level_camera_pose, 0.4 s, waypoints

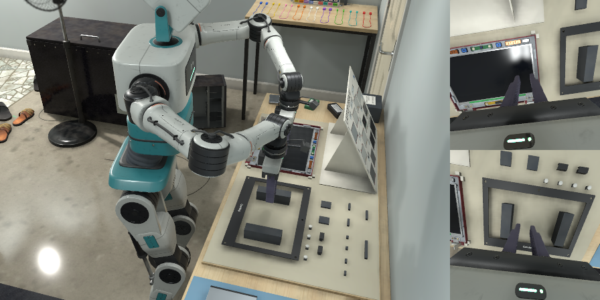R 157 919 1061, 1 100 3, -26 4 -96, 27. L 225 919 1314, -1 100 -3, -26 -3 -96, 27. Base. Camera 1003, 1 58 82, 100 -1 0
R539730515501600503474504404027 L556730579499600497474497404027 B500500500

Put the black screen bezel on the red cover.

R529731475500600501474501403027 L548731550500600499474499403027
